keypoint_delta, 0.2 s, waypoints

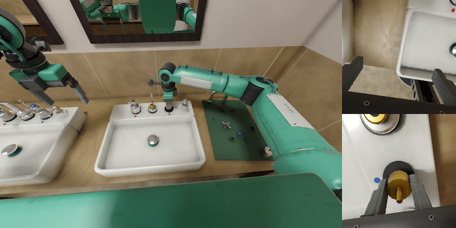R -13 490 475, 0 100 0, 0 0 100, 34. L -361 278 287, 0 100 0, 100 0 8, 110. Base. Camera 628, 0 77 63, 100 0 0

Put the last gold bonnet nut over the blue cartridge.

R501503500486500506514500493 L500500500501499500501500500 B500500500
